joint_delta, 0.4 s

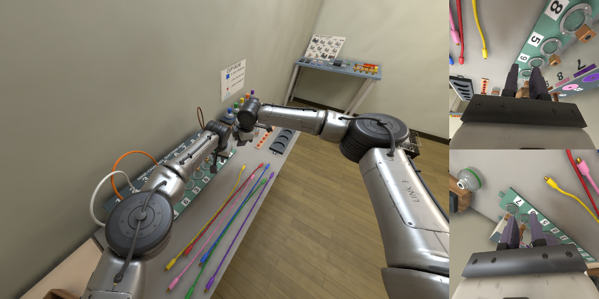R joints 100 45 -106 83 90 -71 -40, 644 -308 153, 23 0 -97, -95 20 -23, 23. L joints 91 -23 -106 31 99 -70 9, 628 -201 115, 20 -12 -97, 71 71 6, 23. Torso joints 424. Base. Camera 232 -35 613, 62 -30 -73, -43 -90 0

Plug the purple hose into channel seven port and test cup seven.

R539526421616398454507504 L534548468681541392579504 B500500500
